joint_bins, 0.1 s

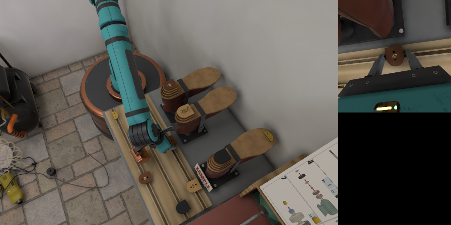R joints 20 8 111 28 70 64, 667 -112 789, 4 45 -89, 100 -9 0, 58. Camera 982 -348 1707, -40 31 -86, 61 79 0

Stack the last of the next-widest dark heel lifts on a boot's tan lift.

128 128 128 128 127 128 81
